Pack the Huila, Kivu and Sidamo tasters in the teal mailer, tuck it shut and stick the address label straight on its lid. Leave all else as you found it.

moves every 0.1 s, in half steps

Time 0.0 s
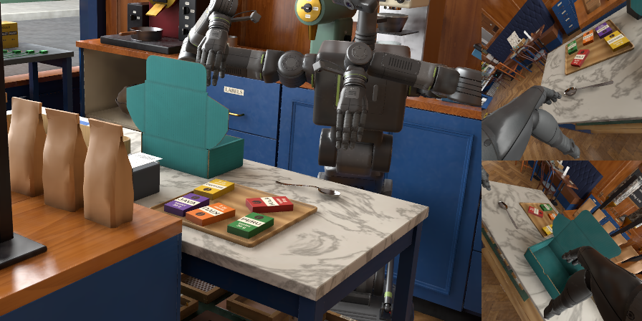C518 R487599742500600500480500402096t515488623i521606624m504606625r487607622l472604602e465596823 L573626689500600500520500598096t515512623i521394624m504394625r487393622l472396602e656591705

R503496500 L501498501
L503498503
R503498503 L503502506504500504500
R503498503 L500506511510500510500e511502500
L496512518519498518500e520504500
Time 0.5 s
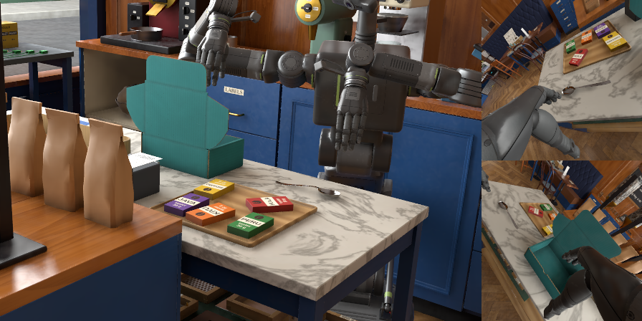C518 R487600742500600500480500402096t515488623i521606624m504606625r487607622l472604602e465597823 L572627690496600505520496598096t515512623i521394624m504394625r487393622l472396602e657591705

L495514528527498524500e527504501
L493514538534496531500e535512501
L491510547544492538500e544510504
L489504554553488543500e551512505
L491492561561482549500e558510509
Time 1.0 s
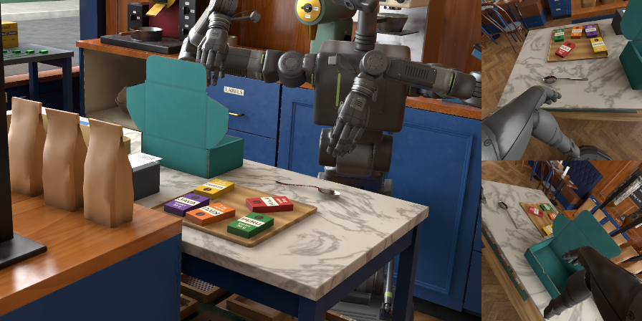C518 R487599742500600500480500402096t515488623i521606624m504606625r487607622l472604602e465597823 L568629702467587537519468593096t515512623i521394624m504394625r487393622l472396602e666593706

L491478564571476553500e567514512
L492458562578470557500e571516516
L496438552587466560500e571524519
L502418538594458561500e577522525
L511402517602452561500e579520530
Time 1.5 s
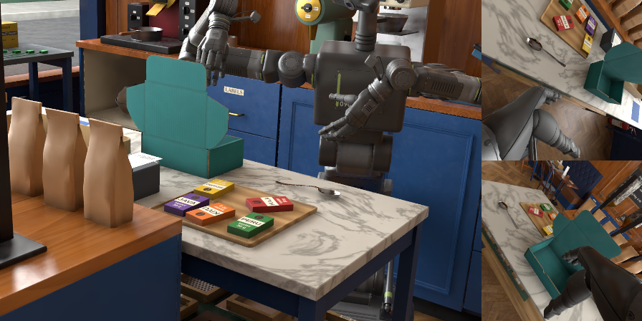C518 R487599742500600500480500402096t515488623i521606624m504606625r487607622l472604602e465597823 L565614715423522560523422558096t515512623i521394624m504394625r487393622l472396602e683597710

L523392491608448561500e580518536
L538392464611446561500e580518542
L555398436614442558500e578518546
L574412413615440557500e574518550
L591432396614440556500e571518553
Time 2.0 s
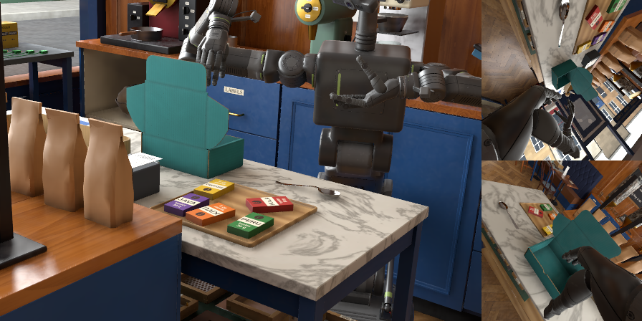C518 R487599742500600500480500402096t515488623i521606624m504606625r487607622l472604602e465597823 L576587699416446499554416493096t515512623i521394624m504394625r487393622l472396602e702601720

L605458387611440556500
L616484387605440553500
L625508393599440550500
L628528407592444546500
L625546424585446542500e540506551
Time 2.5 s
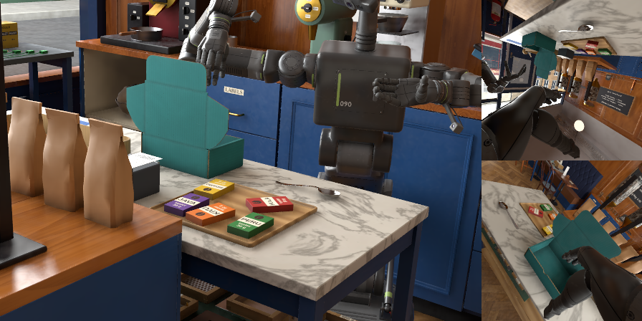C518 R487599742500600500480500402096t515488623i521606624m504606625r487607622l472604602e465597823 L606587670460456419590464475096t515512623i521394624m504394625r487393622l472396602e717603733

L617554441575450538500e536508546
L607560457565454533500e533506544
L595558472555460529500
L578552484545466522500
L561542492534474517500
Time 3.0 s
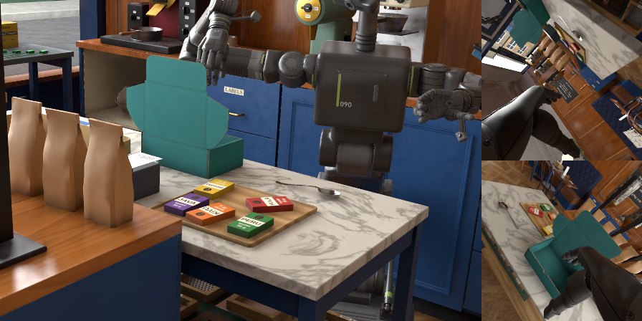C518 R487599742500600500480500402096t515488623i521606624m504606625r487607622l472604602e465597823 L631603661498498400600494498096t515512623i521394624m504394625r487393622l472396602e725604743

L542528497524480513500
L523516500514488508500
L508504500
L503500500
hold
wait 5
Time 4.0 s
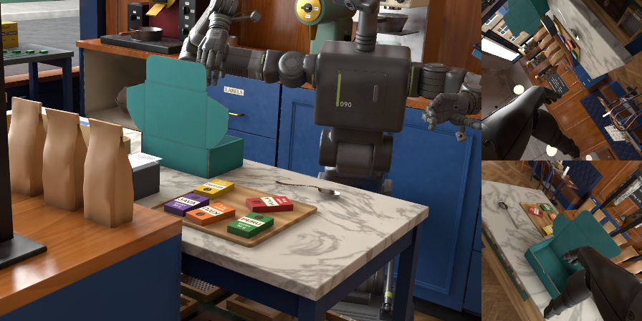C518 R487599742500600500480500402096t515488623i521606624m504606625r487607622l472604602e465597823 L636606660505506400600499505096t515512623i521394624m504394625r487393622l472396602e726604746

L501498501 B500500499
B503500493
B507501482
B512502469
B516503457
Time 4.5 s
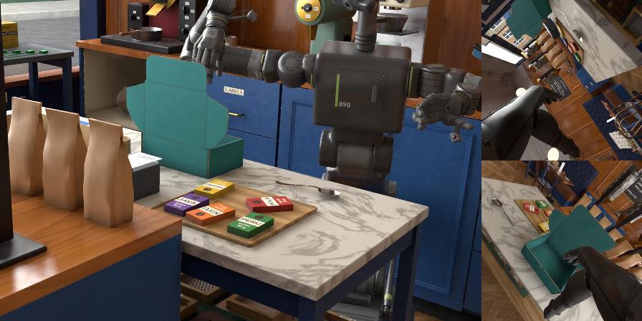C518 R483599746500600500474500403096t515488623i521606624m504606625r487607622l472604602e466597827 L626606656499506400600499499096t515512623i521394624m504394625r487393622l472396602e723604738

B521503447
B524503437
B527503430
B529504425
B531504421
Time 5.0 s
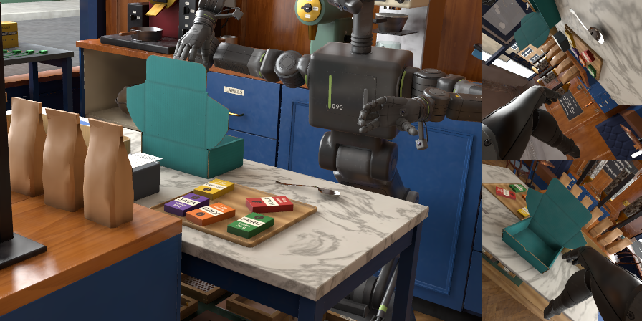C518 R471599761500600500454500411096t515488623i521606624m504606625r487607622l472604602e471597845 L592606642478506403598499478096t515512623i521394624m504394625r487393622l472396602e702604700

B532504418
B531503419
B530503421
B528503426
B526503433
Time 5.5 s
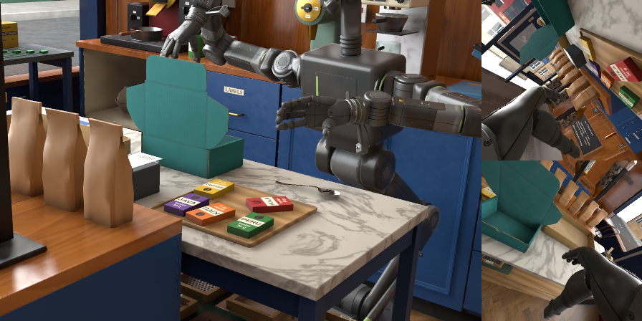C518 R459599787500600500429500429096t515488623i521606624m504606625r487607622l472604602e484597865 L537606637449506414586499449096t515512623i521394624m504394625r487393622l472396602e663604661

B523503440
B519503450
B515503460
B511502472
B506501485
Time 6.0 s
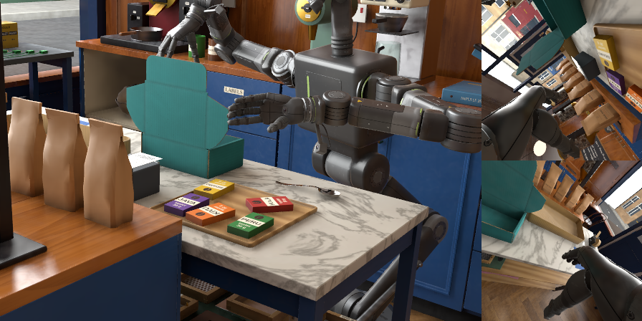C518 R456599800500600500419500441096t515488623i521606624m504606625r487607622l472604602e494597875 L511606640437506423577499437096t515512623i521394624m504394625r487393622l472396602e636604643

hold
hold
hold
hold
hold
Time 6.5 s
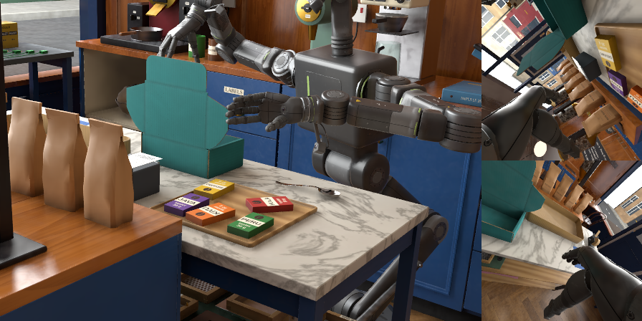C518 R456599801500600500419500441096t515488623i521606624m504606625r487607622l472604602e495597876 L511606640437506423577499436096t515512623i521394624m504394625r487393622l472396602e635604642

L504506496504504493500t500498501i500502501m500503500r500503500l500502501
L510512493510508484500t500492501i500508501m500508500r500508500l500506503
L517518489517510477500t500489501i500511501m500512500r500512500l500508504
L518522490520512472500t500488500i500513500m500512500r500512500
L520522489522514469500t500498500i500501500m500501500r500506500l501505502
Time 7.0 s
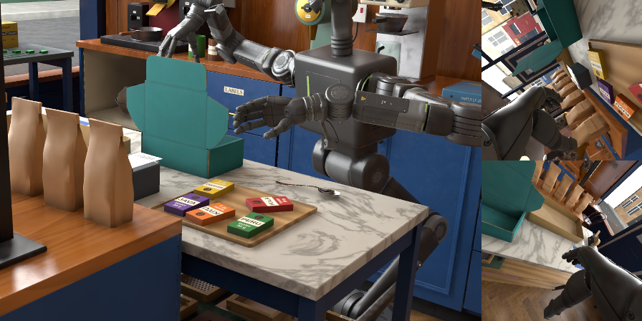C518 R456599801500600500419500441096t515488623i521606624m504606625r487607622l472604602e495597876 L513611638434525429572494431076t515499624i521408625m504407625r488407622l472404606e638601643

L517522489522516469500t500488501i500505501m500503500r500506500l501506503
L518524487524516467500t500496500i500503500m500503500r500502500
L518528487527518464500i500503500m500505500r500503500
L518528487529520462500i500502499m500504500r500501500e482484493
L518530487529520462500t500491500i500503500e470482490
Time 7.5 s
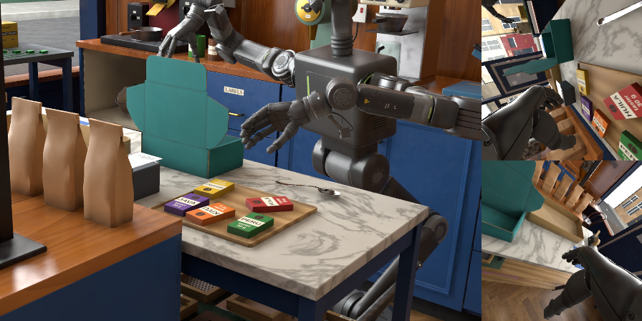C518 R456599801500600500419500441096t515488623i521606624m504606625r487607622l472604602e494597876 L517618636436554445560490421069t515495624i521411626m504410625r488411622l473409609e637597643

L520530486528520460500t500481499i500508500m500505500
L518532487528520460500t500502500i500499500m500501500
L517530486529520459500i500497500m500499500
L517532483529520459500
L517534483528518460500
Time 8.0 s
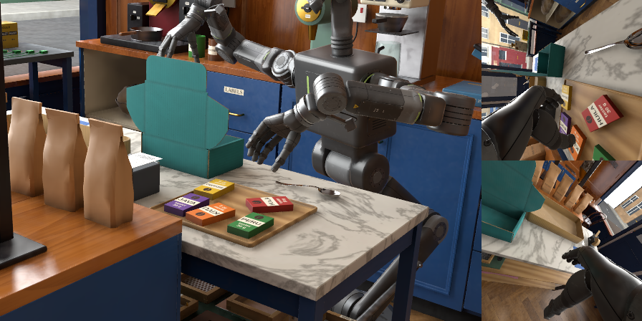C518 R456599800500600500419500441096t515488623i521606624m504606625r487607622l472604602e495597876 L523628633455585474540494409067t515494624i521412626m504412625r488411622l473409609e626594641

L518540484527518462500
L517544486524516464500
L513546490517512474500
L508542494510506484500e472504497
L504526499
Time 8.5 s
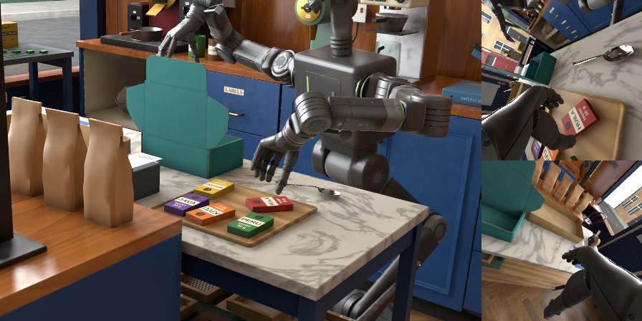C518 R456599800500600500419500441096t515488623i521606624m504606625r487607622l472604602e495597876 L526639631473596492530500405068t515495624i521411626m504412625r488411622l473409609e613595639

hold
hold
hold
L503500500t500499500i500499500m500501500l500501500
L503512500r500503500l500502501
L506528500t500493500i500502500m500502500
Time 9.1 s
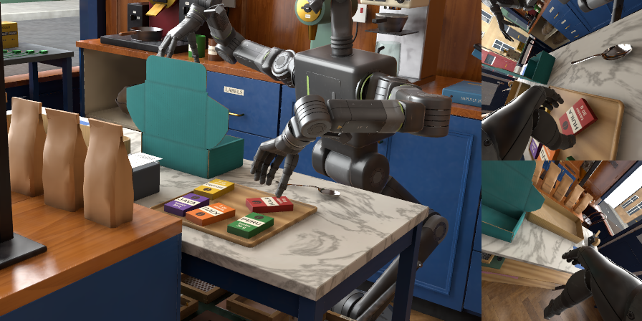C518 R456599800500600500419500441096t515488623i521606624m504606625r487607622l472604602e494597876 L526641631474596492530500405067t515494624i521411626m504412625r488412622l473411609e613595639

L506540500t500498500i500501500m500502500r500502500
L506542500t500498500m500501500
L504538501t500502500i500502500m500501500
L501530501t500501500
L501516501
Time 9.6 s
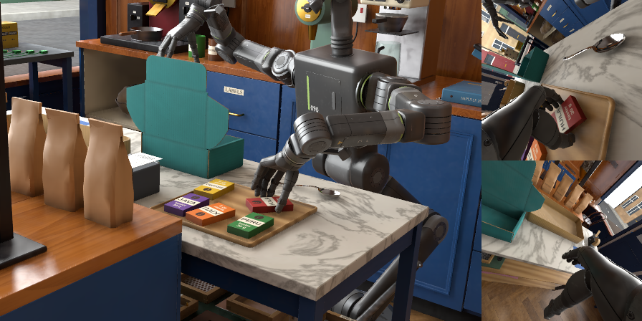C518 R456599800500600500419500441096t515488623i521606624m504606625r487607622l472604602e494597876 L527650631474596492530500405063t515492624i521414626m504414625r488413622l473411609e614599639

hold
L503502500
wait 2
Lt500495500i500504500m500505500r500505500l500503500
hold
Lm500505500r500505500l500503499
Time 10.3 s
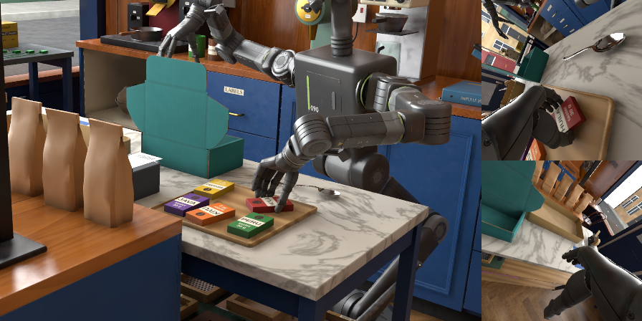C518 R456599801500600500419500441096t515488623i521606624m504606625r487607622l472604602e494597876 L527650631473596492530501405056t515488625i520415626m504418625r488418622l473415610e614600639

Lt500496500i501504500m500505500r500505500l500503500
Lt500501500i501504500m500501500r500505500l500504500
Li501505500r500505500l500505500
Lm500499500r500505500
Li500505500r500499500l500504500
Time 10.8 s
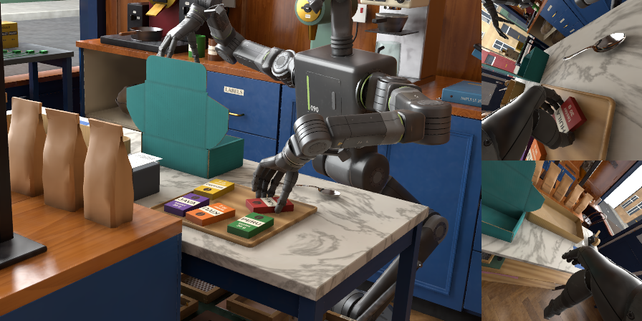C518 R456599801500600500419500441096t515488623i521606624m504606625r487607622l472604602e494597876 L527650631473596492530501405056t515490625i521418625m504419626r488423622l473422609e614600639

Li500505500l500504500
Li500505500l500504500
Li500505500l500504500
Li500505500l500504500
Ll500504500
Li500505500l500505500
Lt500495500i500502500m500502500r500501500l500495500
Lt500490499i500504499m500503499
Lt500487499i500506499m500504499r500502500
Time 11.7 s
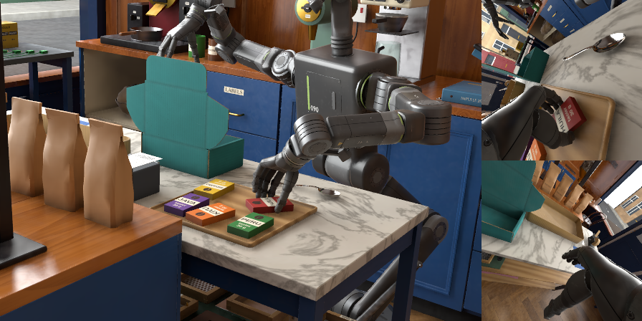C518 R456599801500600500419500441096t515488623i521606624m504606625r487607622l472604602e494597876 L527650631473596492530501405053t515488624i520420625m504420625r488422622l473425609e614600639

Li500507499
L501488499t500488499i500509500m500505500l500501500
L501466499t500489499r500502500
L500438508m500505499e501474501
L497416525500496500500i500508499m500504499r500502500e506464503
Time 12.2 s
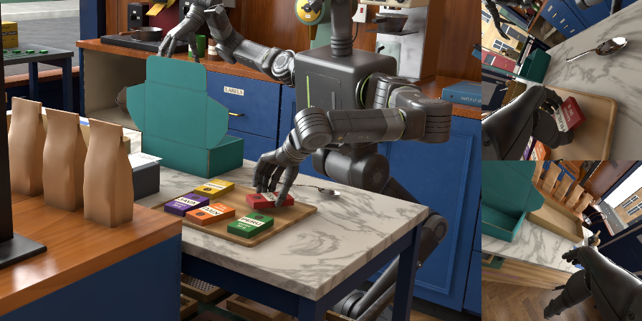C518 R456599800500600500419500441096t515488623i521606624m504606625r487607622l472604602e495597876 L527645631473596492530500405051t515487624i521421626m504421626r488423622l473425609e614598639

L493420555500492500500
L489442588500486500500
L487464610500482500500
L484472619500478500500
L484476619500478500500e509480503
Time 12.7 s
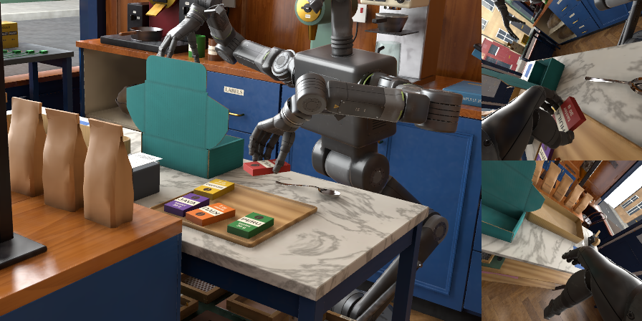C518 R456599801500600500419500441096t515488623i521606624m504606625r487607622l472604602e494597876 L524632652475596488541499409051t515487625i521421626m504421626r487423622l473425609e619592640

L481478622501478501500e497470503
L477480620501478501500
L470478619501478501500
L459480613503478500500
L447482608503476500500e420444513
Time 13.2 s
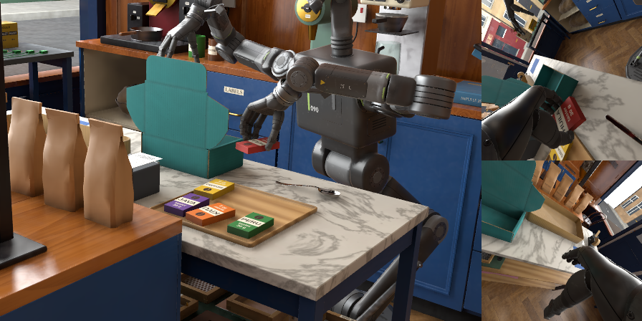C518 R456599801500600500419500441096t515488623i521606624m504606625r487607622l472604602e495596876 L519627678477596484556499417051t515487625i521421626m504421626r487423622l473425609e612584641

L433486600500476500500
L420488590500476500500
L409492579501476501500
L399494566501476501500e383456548
L394498556501478501500e386462556
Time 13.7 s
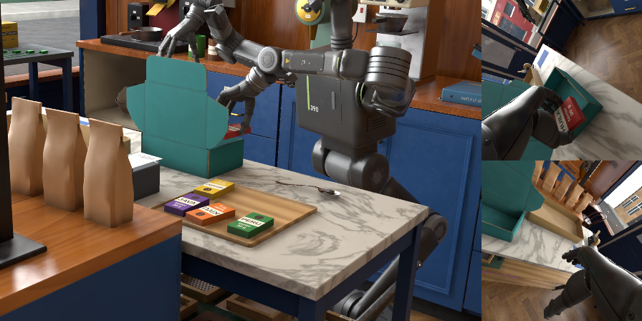C518 R456599801500600500419500441096t515488623i521606624m504606625r487607622l472604602e495597876 L498625702482596480573499431051t515487625i521421626m504421626r487423622l473425609e586571649

L393500549501478501500e390470563
L403514542501480501500e403486559
L417536533500484503500
L441560520499490501500
L463576509
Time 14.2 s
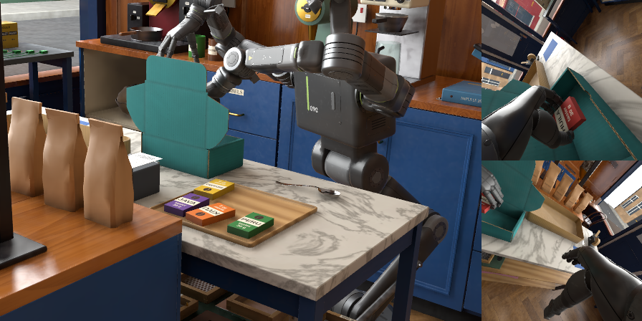C518 R456600801500600500419500441096t515488623i521606624m504606625r487607622l472604602e495596876 L477630712484596478581500442051t515487625i521421626m504421626r487423622l473425609e564569662

L482582499
L489580497e472536503
L493566496e479530504
L497548500e483520506
L500528500
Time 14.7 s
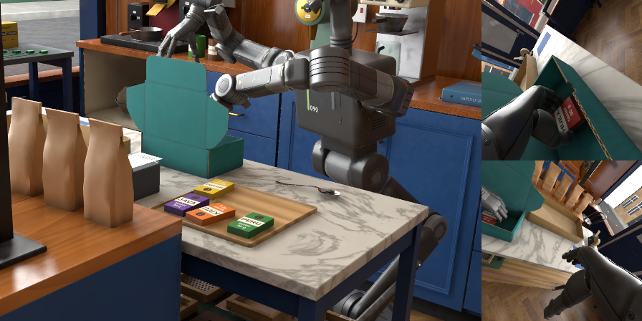C518 R456599801500600500419500441096t515488623i521606624m504606625r487607622l472604602e495596876 L472649713484596477582500443051t515487625i521421626m504421626r487424622l473425609e557577663

L503512500
hold
hold
hold
L503500497t500491499i500505499m500503499
L501500496t500497500i500502500m500501500
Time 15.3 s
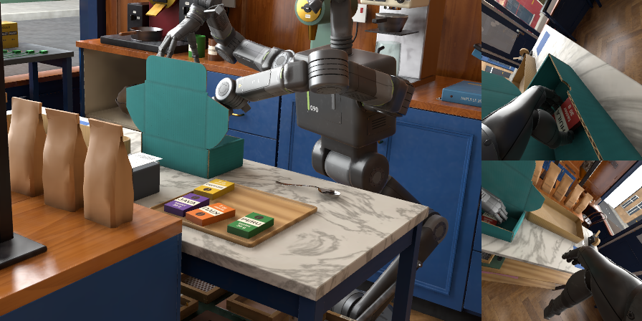C518 R456600801500600500419500441096t515488623i521606624m504606625r487607622l472604602e495596876 L472651713484596477582500442051t515487624i521421625m504421625r487424622l473425609e557578663

Lt500501500i500499500m500499500r500499500l500499500
L501496496t500501500m500498500r500498500l500498500
L507478499t500501500i500498500m500498500r500497500l500497500
L510454501t500502500i500497500m500497500r500497500l500497500
L514424503t500505500i500494500m500494500r500493500l500493500
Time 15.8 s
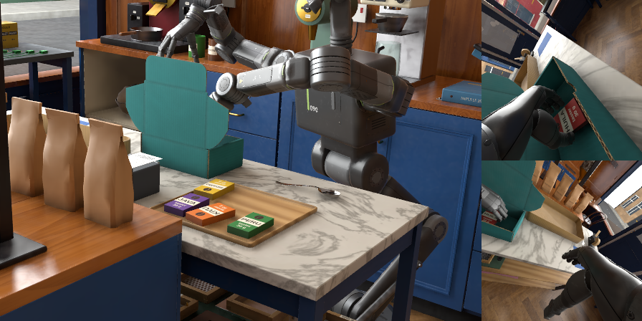C518 R456600801500600500419500441096t515488623i521606624m504606625r487607622l472604602e495596876 L473646712484596477582500442057t515490625i521418625m504418625r487420622l473421609e558576663

L520408500t500506500i500493500m500493500r500490500l500489500e528454500
L531402488501498501500t500504500e541452493
L545410477503498500500l500495499e555460481
L568436457l500498499e576480460
L586464441504500499500e590494451
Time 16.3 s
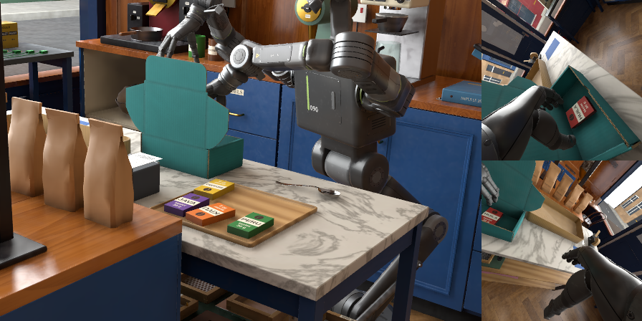C518 R456600801500600500419500441096t515488623i521606624m504606625r487607622l472604602e495596876 L483626707484596478582501443068t515495625i521412625m504412625r487411622l473412610e570567658

L597486430504498499500
L600494430504498499500
L600498430504498499500
L600498430e620528461
L600498430504498499500e620532472
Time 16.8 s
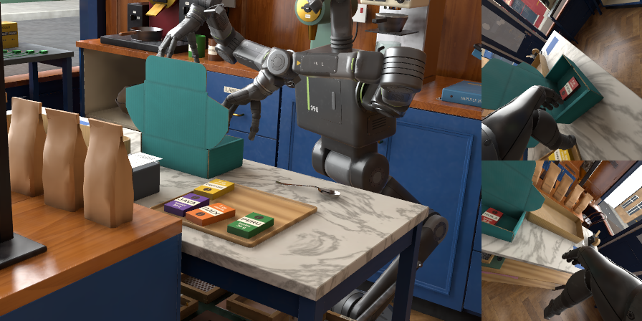C518 R456599801500600500419500441096t515488623i521606624m504606625r487607622l472604602e495596876 L506625690484597481583503444068t515495625i521412625m504412625r487411622l473413610e597572646

L600498427e620538481
L597500424506498497500e620550486
L586500419e610554493
L559508409507498499500e582548499
L522514401507496499500
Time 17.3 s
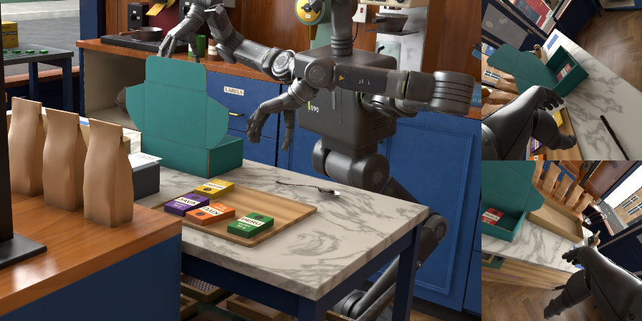C518 R456599801500600500419500441096t515488623i521606624m504606625r487607622l472604602e495597876 L525626670485598486584505446068t515495625i521412625m504412625r487411622l473413610e625583642

L467522414507496496500
L422522437506498497500
L392522458504498499500
L385522468503498500500e390492495
L387524473503498500500e388494502
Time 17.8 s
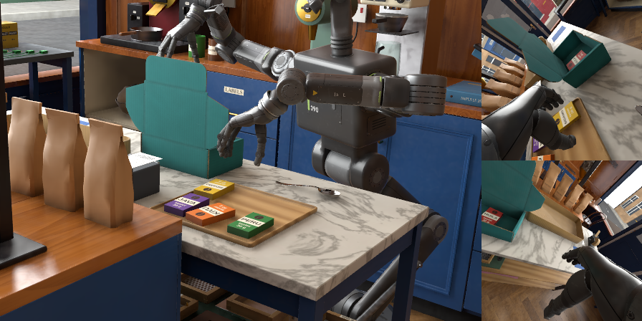C518 R456599801500600500419500441096t515488623i521606624m504606625r487607622l472604602e495596876 L505632657488599490585505448068t515495625i521412625m504412625r487411622l473413610e610584641

L398526475
L428534482501498501500
L460536489
L487524496
hold
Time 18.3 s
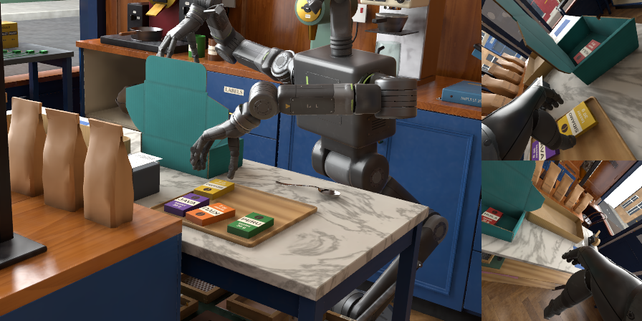C518 R456599801500600500419500441096t515488623i521606624m504606625r487607622l472604602e495596876 L492639654488599491585506448068t515495625i521412625m504412625r487411622l473413610e594587641

L501498501
hold
hold
L501518501t500499500i500501500r500502500l499498499
L503536503t500494500i500503500m500502500
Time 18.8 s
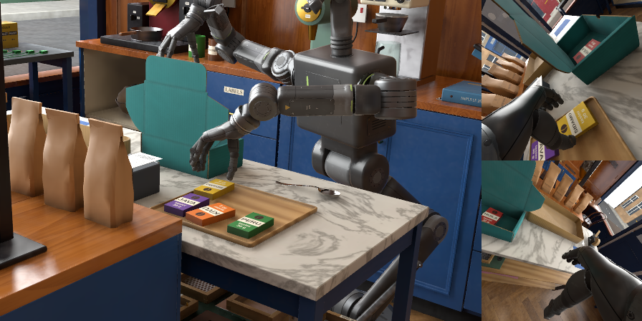C518 R456599801500600500419500441096t515488623i521606624m504606625r487607622l472604602e495596876 L491640654487599491585506448068t515495625i521412625m504412625r487411622l473413610e594588641

L504548501t500499500i500501500m500501500
L504542499t500495500i500503500m500502500e499512499
L506530497t500501500i501500500m500501500
L508518497
L517508494i500499500
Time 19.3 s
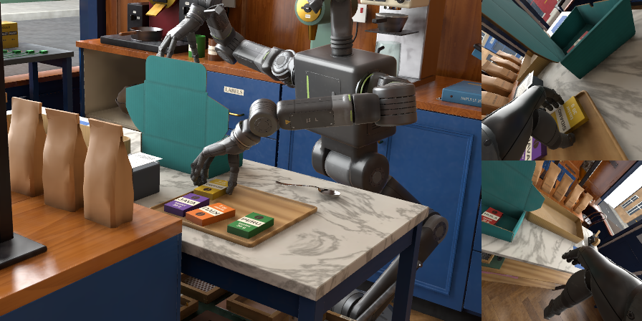C518 R456599801500600500419500441096t515488623i521606624m504606625r487607622l472604602e494597876 L492650654488599491585506448064t515492625i521414625m504413625r487413622l473414610e594591641

L521502490
L524502487
L523506488i500501500
L517506491
Li500505500
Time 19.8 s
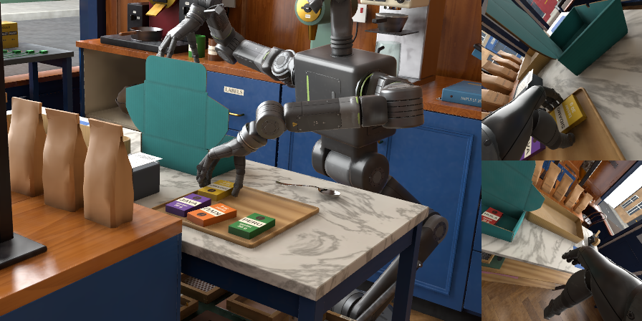C518 R456599801500600500419500441096t515488623i521606624m504606625r487607622l472604602e495597876 L496650652487599491585506448065t515491625i521409625m504413625r487413622l473414610e598592640

Lt500502500i500507501
hold
Lt500503500i500509501
L503504497t500496500i500501500m500505500r500505500l500500499
L501500499l500500499
L500498500i499500500m500505500r500505500l499499499
Lt500496500i500501500m500505500r500505500l499497498
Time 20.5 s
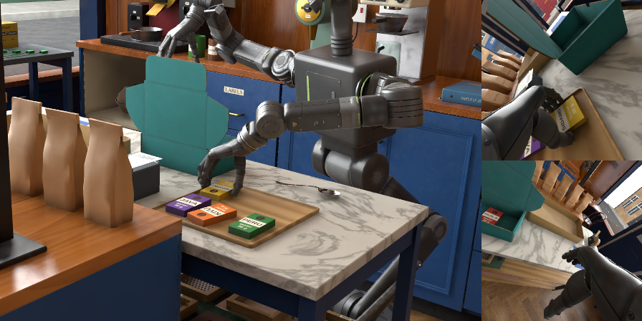C518 R456599801500600500419500441096t515488623i521606624m504606625r487607622l472604602e495597876 L496650652487599491585506448061t515489625i521408625m504418626r487418622l474417611e598592640

L500498503t500496500m500505500r500505500l499497498
L503498503t501500500m500501500r500500499l499498498
L504498504t500495499i500503500r500499500l499500498
Lt500490499i500505500m500501499
L503486503t500489499i500506501m500503499r500499500
